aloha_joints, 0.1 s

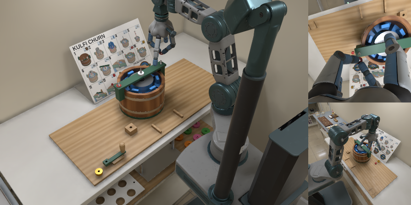R joints 38 -44 12 81 -3 87 -28, 566 -58 263, 0 0 -100, 79 61 0, 4, tips 0 -14 152, 98 0 156, 0 8 150, -98 0 156. Torso joints 583. Base. Camera -372 686 1039, 59 -44 -68, -60 -80 0
[0.662, -0.766, 0.209, 1.414, -0.058, 1.521, -0.497, 0.02, 0.000, -0.014, 0.152, 0.098, 0.000, 0.156, 0.000, 0.008, 0.150, -0.098, 0.000, 0.156, 0.583, 0.000, 0.000, 0.000]

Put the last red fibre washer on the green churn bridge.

[0.664, -0.771, 0.216, 1.427, -0.051, 1.502, -0.495, 0.00, 0.000, 0.004, 0.140, 0.097, 0.000, 0.156, 0.000, -0.017, 0.129, -0.098, 0.000, 0.156, 0.583, 0.000, 0.000, 0.000]
